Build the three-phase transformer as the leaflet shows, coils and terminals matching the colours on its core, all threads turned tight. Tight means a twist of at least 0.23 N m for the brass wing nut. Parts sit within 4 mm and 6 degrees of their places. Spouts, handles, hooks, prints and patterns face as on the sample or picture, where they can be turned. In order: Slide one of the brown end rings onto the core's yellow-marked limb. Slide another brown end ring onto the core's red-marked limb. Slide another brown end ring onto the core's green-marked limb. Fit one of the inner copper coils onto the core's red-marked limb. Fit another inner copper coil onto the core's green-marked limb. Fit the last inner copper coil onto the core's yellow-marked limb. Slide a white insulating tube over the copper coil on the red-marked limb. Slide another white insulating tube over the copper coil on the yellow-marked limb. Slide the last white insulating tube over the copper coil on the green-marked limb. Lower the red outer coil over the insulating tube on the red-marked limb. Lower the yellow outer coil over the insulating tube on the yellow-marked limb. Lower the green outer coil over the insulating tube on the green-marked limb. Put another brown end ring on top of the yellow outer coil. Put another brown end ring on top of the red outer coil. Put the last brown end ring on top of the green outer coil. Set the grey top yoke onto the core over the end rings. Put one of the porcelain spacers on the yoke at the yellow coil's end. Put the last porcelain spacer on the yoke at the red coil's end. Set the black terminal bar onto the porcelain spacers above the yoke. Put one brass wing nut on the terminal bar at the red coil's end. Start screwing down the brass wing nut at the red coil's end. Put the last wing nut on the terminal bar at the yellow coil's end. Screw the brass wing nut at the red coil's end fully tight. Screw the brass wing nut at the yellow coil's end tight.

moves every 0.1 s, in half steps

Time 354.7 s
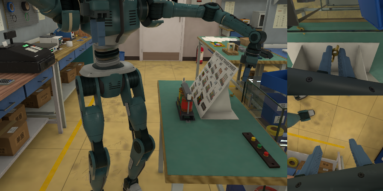C521 R460531449500600500545500411057e386479459 L626591542489599504469500405014e589513595

L503472497495532490500
L501472498495532490500
L500470497497532492500
L500464497495532493500
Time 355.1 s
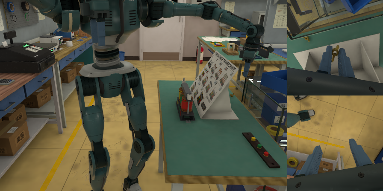C521 R460531449500600500545500411057e386479459 L626585542496600502447500415014e588512599

R500502497 L498452499497530495500
R498504493 L496438499497528495500
R496506483500498500500 L483426496497526497500
R494508476500496500500 L471418494498522499500
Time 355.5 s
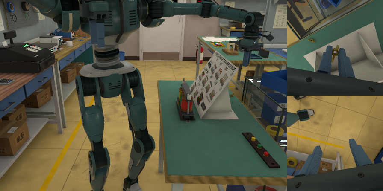C521 R460531446500600500546500411057e386480459 L623570541500600499430500429014e586510605

R492512467500496500500 L457420489500518500500
R491516458500496500500 L444426486500516500500
R489520451500494500500 L428432480498516499500
R489522446500494500500 L419440478497514500500
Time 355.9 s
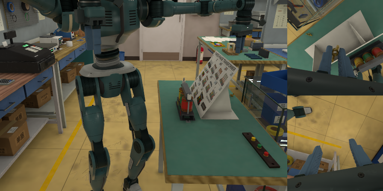C521 R457535437500600500550500413057e386483457 L610554538502600499421500438014e585508608

R487522441500494500500 L412450477497510500500
R488522440500492500500 L407456473497508500500
R487522439499492502500 L406460472496508499500
R487524439499492502500 L404464471496508499500
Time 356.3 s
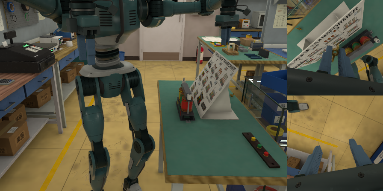C521 R455540423499600500554501416057e387486456 L590545532503600496417500444014e585507607

R487524439498492499500 L401466471496508499500
R488522440498494499500 L400466470496508499500e509482465
R487522441500494500500 L401466471496508499500e511474457
R488522443500492500500 L403466472496506499500
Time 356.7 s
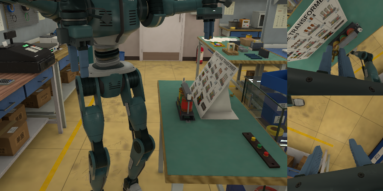C521 R452545410500600501559501419057e390490454 L568537526505600492414501449014e587504600

R489520448499494502500 L403466472496506499500
R492516457499496502500 L408468472496506499500
R493512465498496499500 L423474476496506499500
R494510474498496499500 L437478481497506500500
